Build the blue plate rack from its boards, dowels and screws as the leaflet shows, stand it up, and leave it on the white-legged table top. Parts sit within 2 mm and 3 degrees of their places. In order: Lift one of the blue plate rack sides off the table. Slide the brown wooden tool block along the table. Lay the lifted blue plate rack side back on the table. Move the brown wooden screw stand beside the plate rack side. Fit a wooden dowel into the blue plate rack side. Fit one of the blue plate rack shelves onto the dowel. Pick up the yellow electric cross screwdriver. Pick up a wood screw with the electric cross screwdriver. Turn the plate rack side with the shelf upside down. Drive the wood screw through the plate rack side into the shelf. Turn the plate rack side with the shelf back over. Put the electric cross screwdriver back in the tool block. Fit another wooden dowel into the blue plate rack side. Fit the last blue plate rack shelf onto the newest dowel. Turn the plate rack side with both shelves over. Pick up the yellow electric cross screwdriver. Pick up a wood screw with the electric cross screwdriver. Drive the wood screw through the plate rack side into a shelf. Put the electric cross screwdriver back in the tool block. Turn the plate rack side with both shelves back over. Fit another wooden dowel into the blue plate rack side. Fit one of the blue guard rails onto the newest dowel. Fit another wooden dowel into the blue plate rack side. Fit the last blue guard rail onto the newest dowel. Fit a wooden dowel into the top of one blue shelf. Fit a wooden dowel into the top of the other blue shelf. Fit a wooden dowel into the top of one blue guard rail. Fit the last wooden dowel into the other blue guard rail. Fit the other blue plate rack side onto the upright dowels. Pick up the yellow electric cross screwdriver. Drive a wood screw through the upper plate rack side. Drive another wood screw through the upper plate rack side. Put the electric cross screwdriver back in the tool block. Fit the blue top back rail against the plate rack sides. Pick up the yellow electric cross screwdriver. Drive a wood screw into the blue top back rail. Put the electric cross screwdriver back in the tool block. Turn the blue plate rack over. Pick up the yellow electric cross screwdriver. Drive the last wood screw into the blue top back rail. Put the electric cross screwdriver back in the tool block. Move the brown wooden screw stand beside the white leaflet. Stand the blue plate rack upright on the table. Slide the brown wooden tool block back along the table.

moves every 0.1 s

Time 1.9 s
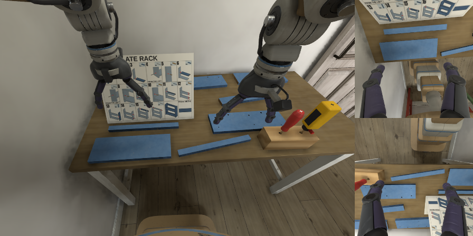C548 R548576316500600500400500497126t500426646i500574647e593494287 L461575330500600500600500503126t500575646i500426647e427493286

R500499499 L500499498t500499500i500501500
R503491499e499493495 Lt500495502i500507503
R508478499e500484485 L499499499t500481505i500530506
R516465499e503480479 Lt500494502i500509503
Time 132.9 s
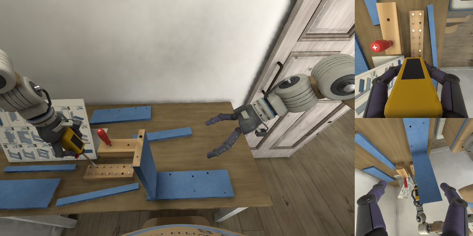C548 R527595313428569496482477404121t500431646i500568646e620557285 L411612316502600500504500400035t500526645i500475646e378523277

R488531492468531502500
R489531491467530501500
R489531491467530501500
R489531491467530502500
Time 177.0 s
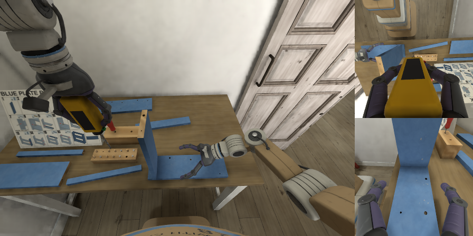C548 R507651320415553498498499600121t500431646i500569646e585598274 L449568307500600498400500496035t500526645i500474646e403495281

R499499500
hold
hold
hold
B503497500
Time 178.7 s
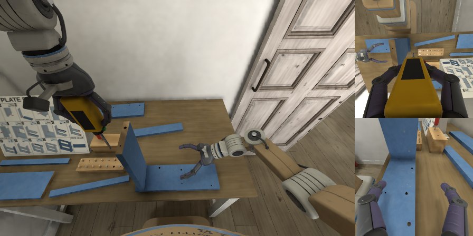C548 R507651320415553498497499600121t500431646i500569646e585598274 L449569308500600497400500496035t500526645i500474646e403495280

hold
hold
hold
L496509510500489500500e502502503
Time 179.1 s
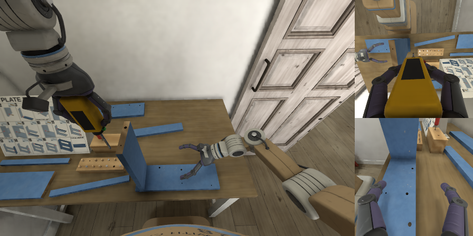C548 R507651320415553498498499600121t500431646i500569646e585598274 L449568307500600498400500496035t500526645i500474646e403495281

L490520521500476500500e503504505
L485526531500465500500e504507508
L482528538501457500500e505514513
L480531542501453501500e506523519
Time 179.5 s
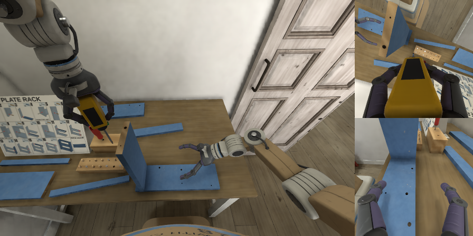C548 R507651320415553498498499600121t500431646i500569646e585598274 L443580320501600497413499450035t500526645i500474646e405498284

L480532541501454501500e507528521
L481536539501456501500e508532521
L482539535501460500500e509534520
L484542531501464500500e511536519
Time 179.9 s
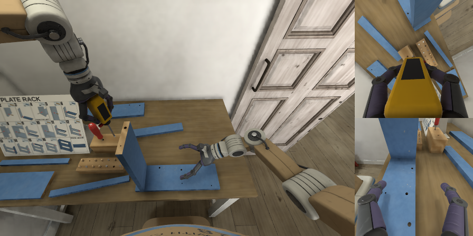C548 R507651320415553498498499600121t500431646i500569646e585598274 L436593335502600497454498411035t500526645i500474646e408511293

L486545528501468501500e515538518
L490540521501475501500
L493533515502481500500
L496517507502490500500
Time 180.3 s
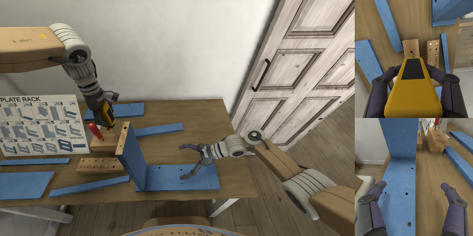C548 R507651320415553498498499600121t500431646i500569646e585598273 L430613347503600498498498400035t500526645i500474646e413526298

hold
hold
hold
hold
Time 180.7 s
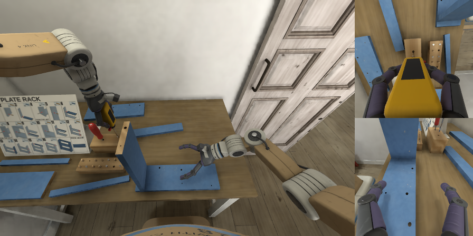C548 R507651320415553498498499600121t500431646i500569646e585598274 L430615348503600499501499400035t500526645i500474646e413527299

hold
L504501499501500501500
L506504498501500502500
L505505498
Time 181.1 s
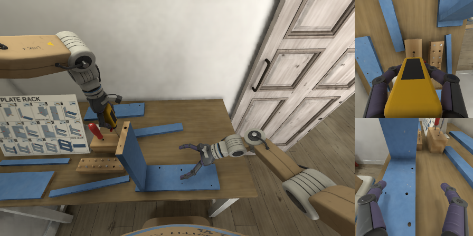C548 R507651320415553498498499600121t500431646i500569646e585598274 L431617348501600500501500400035t500526645i500474646e414528299

L502505498
L500504498
L500504498
hold
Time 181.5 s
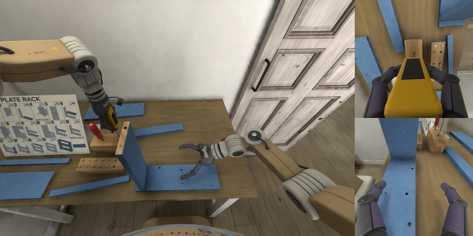C548 R507651320415553498498499600121t500431646i500569646e585598274 L432620349501600500501500400035t500526645i500474646e414530300

hold
hold
hold
L500506497
L500516497
